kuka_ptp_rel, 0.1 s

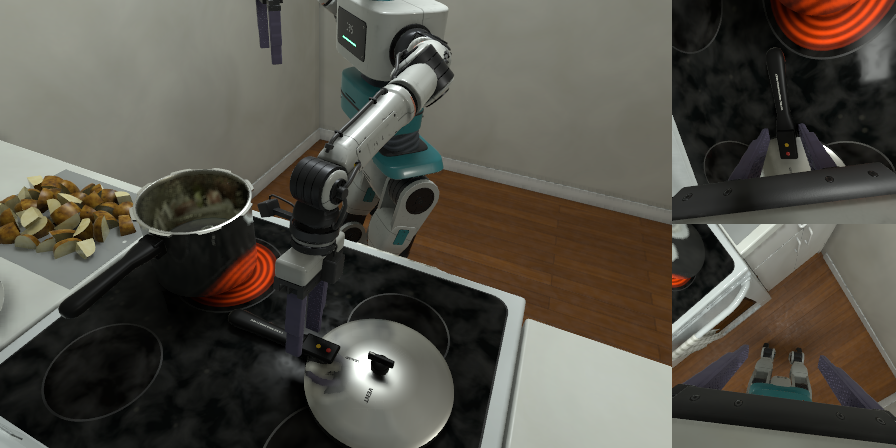R joints 128 7 -92 83 -53 97 -102, 371 30 276, 0 0 -100, 0 -100 0, 128. L joints -64 122 22 39 132 -64 -78, 486 714 39, 15 15 -98, -69 -69 -21, 54. Torso joints 384. Camera 594 1131 599, -28 -74 -62, -94 33 2

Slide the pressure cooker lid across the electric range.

L: PTP_REL {A1 -0.95, A2 0.08, A3 0.39, A4 -0.44, A5 0.36, A6 0.31, A7 -0.23}
